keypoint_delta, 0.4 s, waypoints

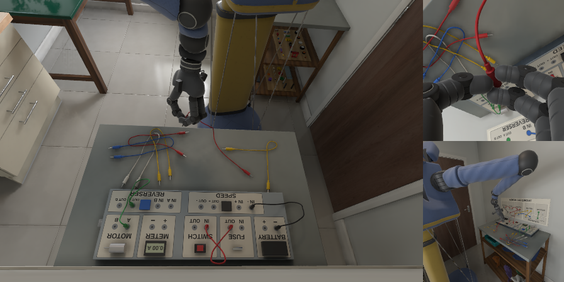R -49 588 428, -11 93 -36, 76 -16 -63, 0, tips 0 -12 159, 15 11 160, -15 3 157. Base. Camera 793, 7 86 51, 100 -8 0

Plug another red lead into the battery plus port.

R501500500t500505497i500490494 B500500500
